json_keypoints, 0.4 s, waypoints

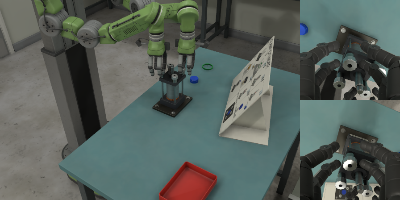R 520 -42 191, 1 0 -100, -34 94 0, 33, tips 18 -25 147, 18 24 146, -18 25 147, -18 -25 147. L 616 33 191, 0 0 -100, 34 -94 0, 33, tips 19 25 147, 18 -25 147, -18 -25 147, -18 25 147. Base. Camera 1219 -993 935, -49 62 -61, 81 59 -5
{"right": {"points": [519.0, -41.8, 311.0, 529.3, -66.8, 191.1, 510.9, -17.0, 190.9], "thumb": [18.4, -24.8, 146.8], "index": [18.4, 24.3, 146.5], "middle": [-18.4, 25.1, 146.6], "ring": [-18.4, -25.4, 146.7]}, "left": {"points": [616.8, 32.7, 310.8, 625.6, 8.0, 190.7, 607.2, 58.2, 190.9], "thumb": [18.5, 24.7, 146.7], "index": [18.4, -24.8, 146.7], "middle": [-18.4, -25.4, 146.7], "ring": [-18.4, 25.2, 146.8]}, "base": [0.0, 0.0, 0.000]}

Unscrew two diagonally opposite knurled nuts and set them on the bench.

{"right": {"points": [518.9, -31.6, 310.4, 515.8, -45.2, 190.5, 522.0, -18.6, 190.4], "thumb": [18.4, -10.8, 143.4], "index": [18.4, 7.5, 142.1], "middle": [-18.4, 8.2, 142.2], "ring": [-18.4, -7.9, 142.4]}, "left": {"points": [617.5, 23.3, 310.8, 614.2, 9.8, 190.8, 620.5, 35.9, 190.7], "thumb": [18.5, 10.5, 143.2], "index": [18.4, -6.8, 141.7], "middle": [-18.4, -6.9, 141.8], "ring": [-18.4, 6.8, 141.9]}, "base": [0.0, -0.1, 0.000]}
